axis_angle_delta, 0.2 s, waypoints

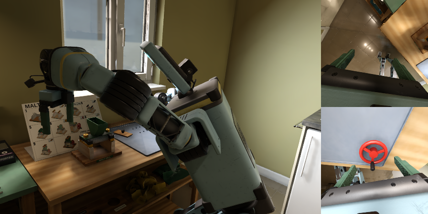R 267 -406 82, -33 4 -94, -11 -99 0, 110. L 506 351 338, 0 0 -100, 0 -100 0, 110. Base. Camera 32 977 627, 20 -94 -28, -97 -23 7

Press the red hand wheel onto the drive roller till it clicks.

right position: -0.3 0.0 -1.7; rotation: -0.18 0.42 0.89 1.4
left position: 0.0 0.0 0.0
base: 0.0 0.0 0.0
